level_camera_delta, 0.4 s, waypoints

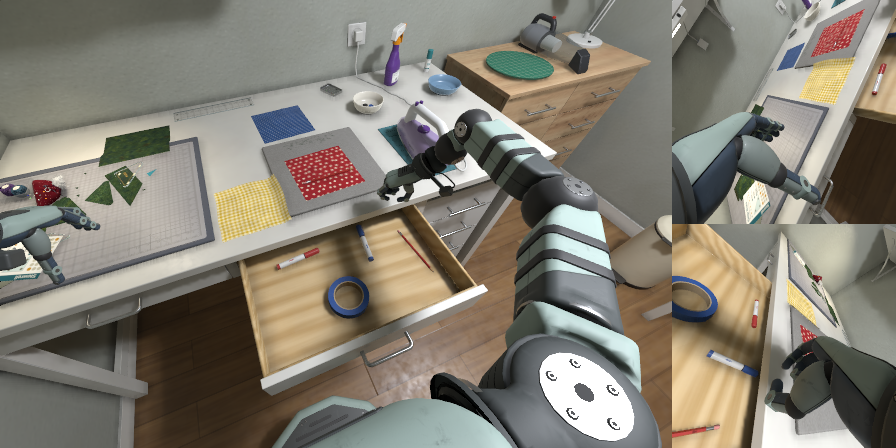R 155 563 517, -3 100 1, -99 -3 12, 9, tips 15 24 90, 15 55 91, 5 37 62, -9 34 56. L -417 380 242, 1 100 -1, 3 -1 -100, 81, tips 13 10 103, 18 -89 104, 3 -89 105, -11 -90 102. Base. Head -22 52. Camera 743, 0 79 61, 100 0 0

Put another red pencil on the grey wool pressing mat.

R558518469500458497501t500500500i500500500m500500500r500500500 L500500500 B500500500
